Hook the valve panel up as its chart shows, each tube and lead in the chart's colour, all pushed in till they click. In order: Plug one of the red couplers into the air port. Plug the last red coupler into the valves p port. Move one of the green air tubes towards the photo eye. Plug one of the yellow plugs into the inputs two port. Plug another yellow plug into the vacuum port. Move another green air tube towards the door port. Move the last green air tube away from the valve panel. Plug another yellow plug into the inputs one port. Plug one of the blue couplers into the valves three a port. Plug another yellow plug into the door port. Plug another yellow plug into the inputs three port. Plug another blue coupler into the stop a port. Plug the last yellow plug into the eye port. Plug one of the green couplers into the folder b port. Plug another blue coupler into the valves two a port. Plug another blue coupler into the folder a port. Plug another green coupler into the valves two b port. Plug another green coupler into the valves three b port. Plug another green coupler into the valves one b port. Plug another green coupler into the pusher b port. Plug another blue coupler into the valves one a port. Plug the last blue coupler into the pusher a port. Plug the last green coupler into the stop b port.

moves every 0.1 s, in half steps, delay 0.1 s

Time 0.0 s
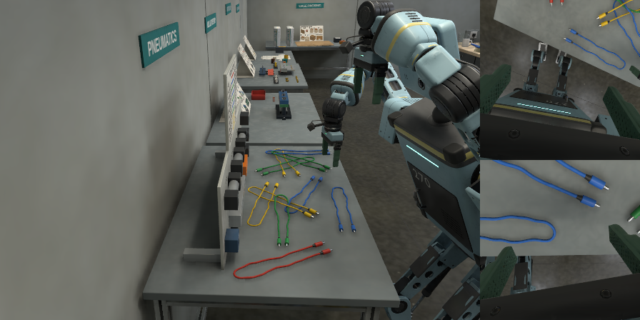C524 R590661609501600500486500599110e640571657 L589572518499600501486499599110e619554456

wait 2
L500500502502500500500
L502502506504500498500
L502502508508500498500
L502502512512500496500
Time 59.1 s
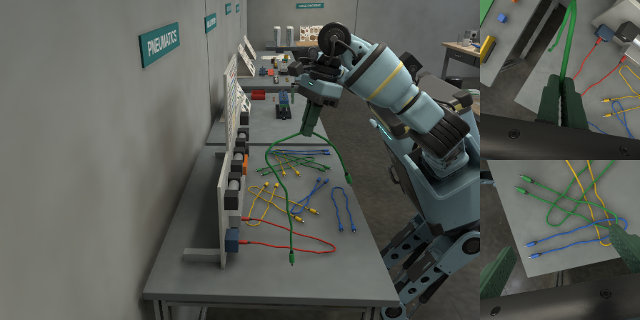C524 R576623684497597476401500510110e641607720 L538578465475597493471500596005e610575454

hold
hold
hold
hold
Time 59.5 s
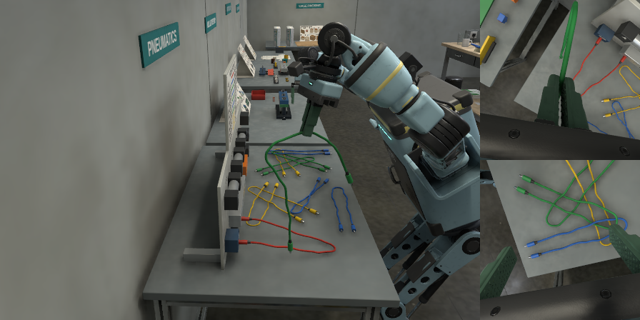C524 R576623684497597476401500510110e641607720 L538578465475597493471500596005e610575454

hold
hold
hold
hold
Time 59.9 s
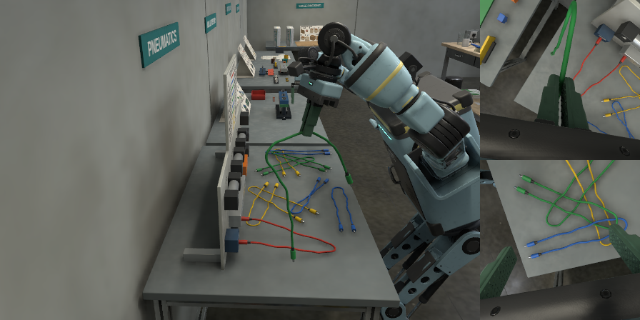C524 R576623684497597476401500510110e641607720 L538578465475597493471500596005e610575454

hold
hold
hold
hold
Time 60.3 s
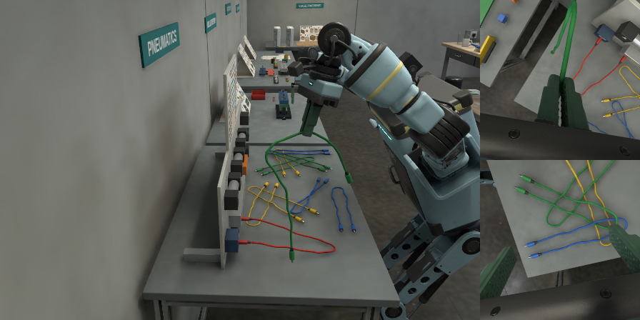C524 R576623684497597476401500510110e641607720 L538578465475597493471500596005e610575454

hold
hold
hold
hold
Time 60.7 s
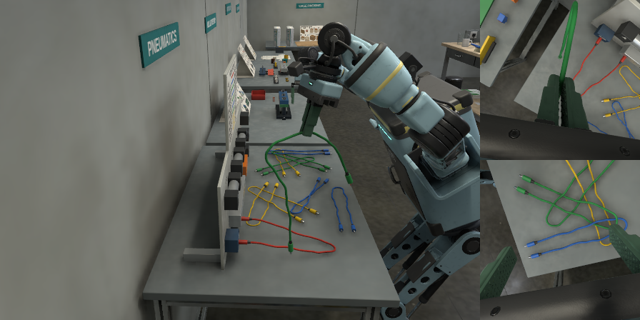C524 R576623684497597476401500510110e641607720 L538578465475597493471500596005e610575454

hold
hold
hold
hold
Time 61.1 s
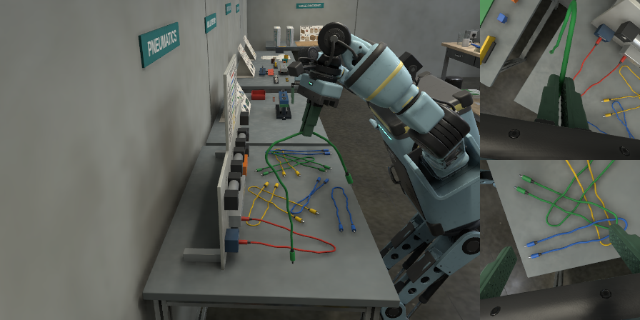C524 R576623684497597476401500510110e641607720 L538578465475597493471500596005e610575454

hold
hold
hold
hold
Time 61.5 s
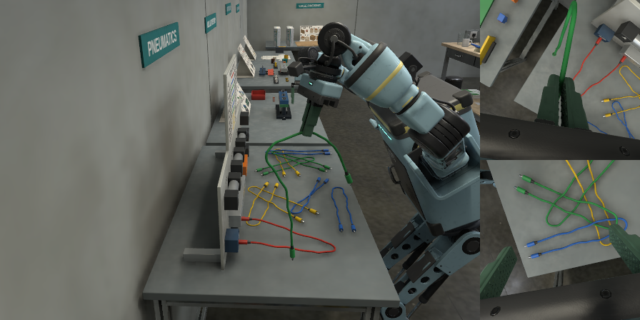C524 R576623684497597476401500510110e641607720 L538578465475597493471500596005e610575454

hold
hold
hold
hold
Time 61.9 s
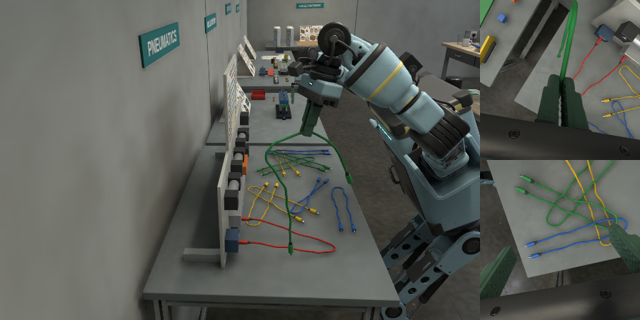C524 R576623684497597476401500510110e641607720 L538578465475597493471500596005e610575454

hold
hold
hold
hold
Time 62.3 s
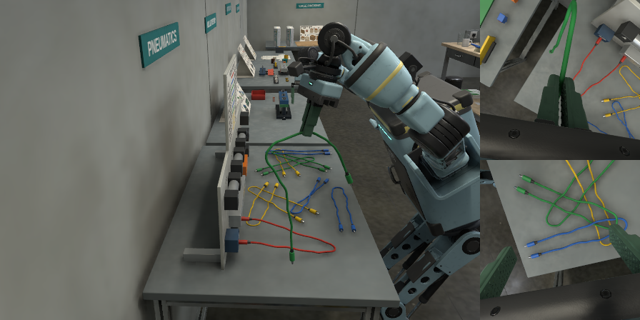C524 R576623684497597476401500510110e641607720 L538578465475597493471500596005e610575454

hold
hold
hold
hold
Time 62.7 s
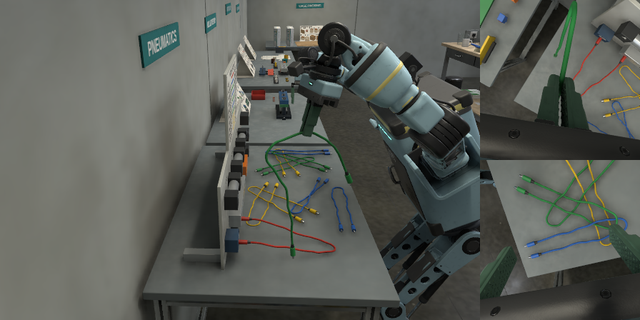C524 R576623684497597476401500510110e641607720 L538578465475597493471500596005e610575454

hold
hold
hold
hold
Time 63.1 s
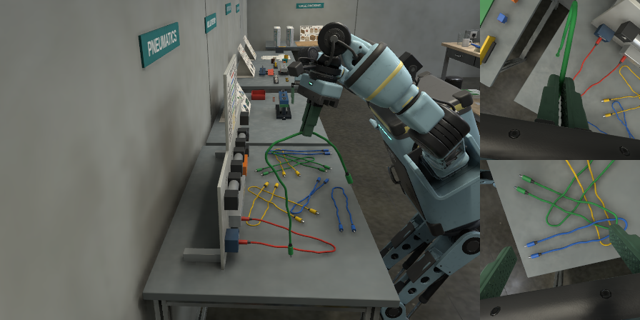C524 R576623684497597476401500510110e641607720 L538578465475597493471500596005e610575454

hold
hold
hold
hold
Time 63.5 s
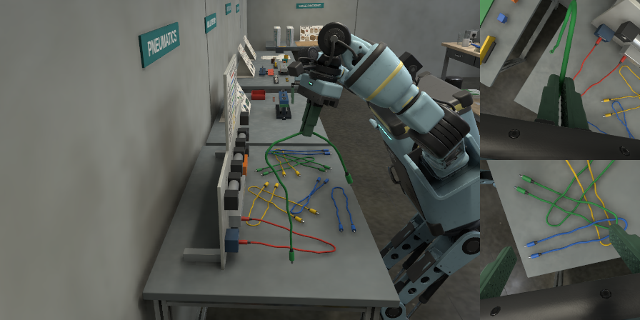C524 R576623684497597476401500510110e641607720 L538578465475597493471500596005e610575454

hold
hold
hold
hold
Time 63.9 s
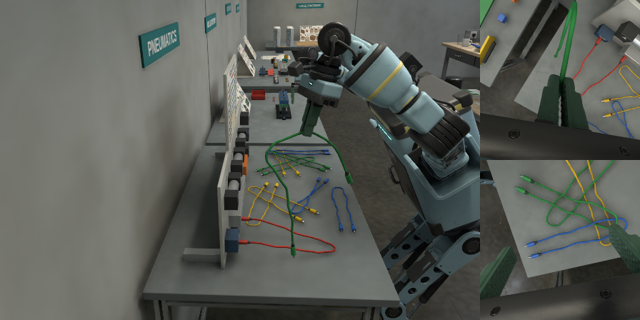C524 R576623684497597476401500510110e641607720 L538578465475597493471500596005e610575454

hold
hold
hold
hold
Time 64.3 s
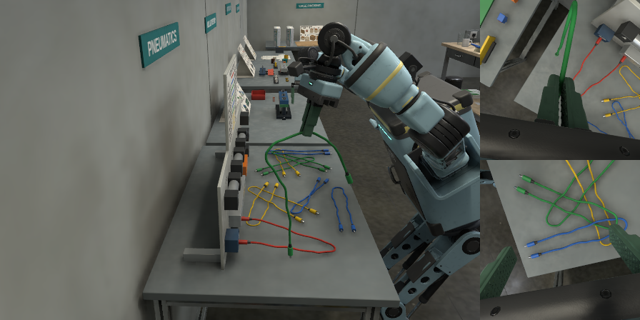C524 R576623684497597476401500510110e641607720 L538578465475597493471500596005e610575454

hold
hold
hold
hold
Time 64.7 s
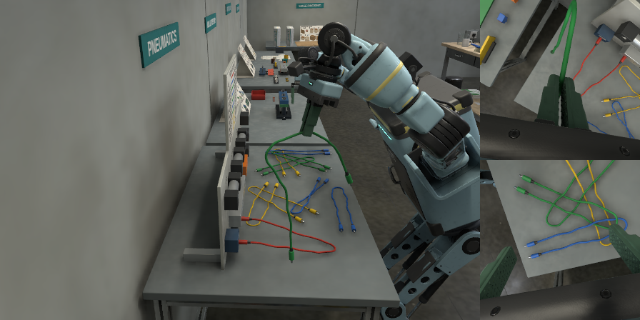C524 R576623684497597476401500510110e641607720 L538578465475597493471500596005e610575454

hold
hold
hold
hold
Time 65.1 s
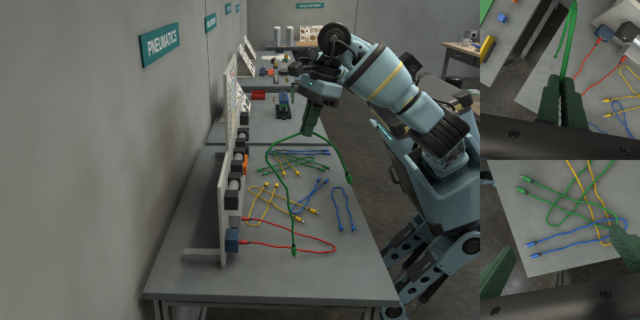C524 R576623684497597476401500510110e641607720 L538578465475597493471500596005e610575454

hold
hold
hold
hold
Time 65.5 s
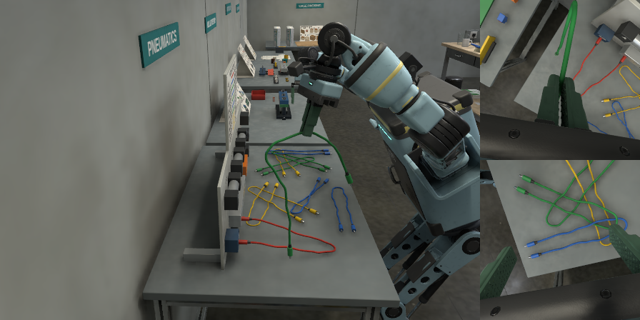C524 R576623684497597476401500510110e641607720 L538578465475597493471500596005e610575454

hold
hold
hold
hold
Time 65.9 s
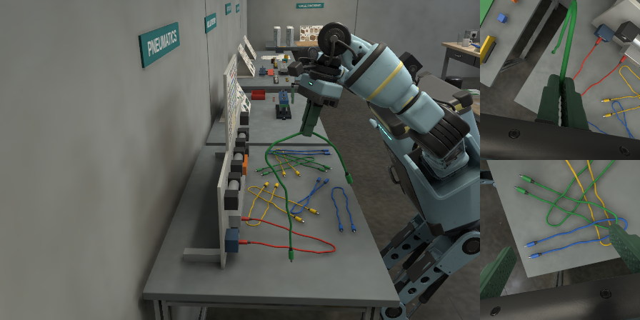C524 R576623684497597476401500510110e641607720 L538578465475597493471500596005e610575454

hold
hold
hold
hold
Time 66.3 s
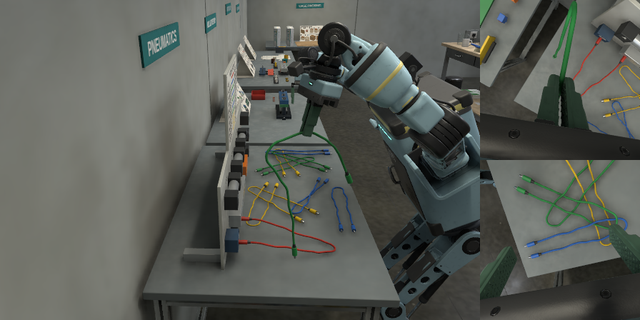C524 R576623684497597476401500510110e641607720 L538578465475597493471500596005e610575454

hold
hold
hold
hold
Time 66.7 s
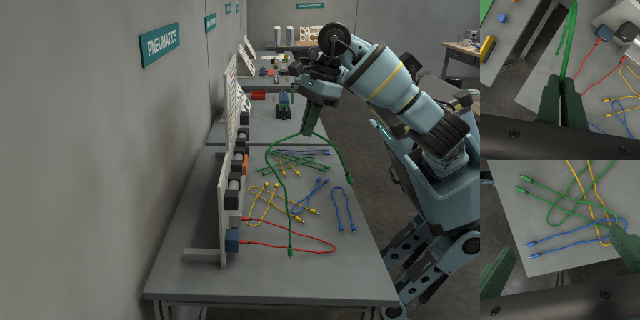C524 R576623684497597476401500510110e641607720 L538578465475597493471500596005e610575454

hold
hold
hold
hold
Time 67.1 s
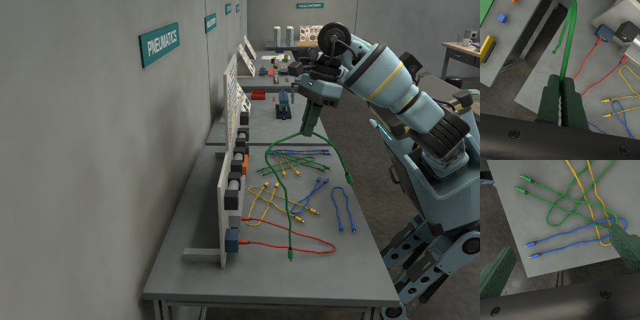C524 R576623684497597476401500510110e641607720 L538578465475597493471500596005e610575454

hold
hold
hold
hold
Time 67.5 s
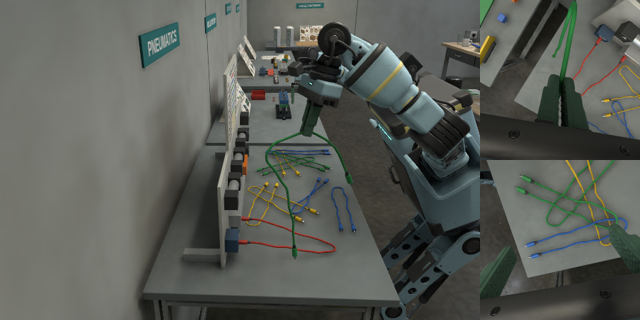C524 R576623684497597476401500510110e641607720 L538578465475597493471500596005e610575454

hold
hold
hold
hold
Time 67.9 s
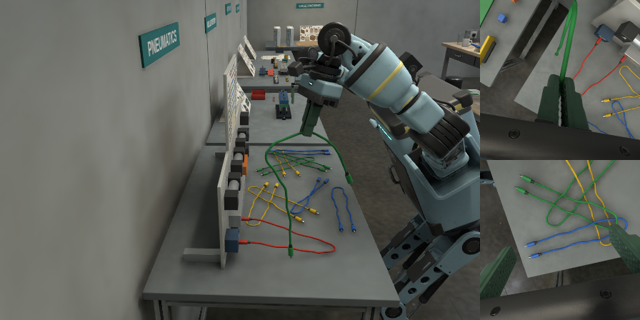C524 R576623684497597476401500510110e641607720 L538578465475597493471500596005e610575454

hold
hold
hold
hold
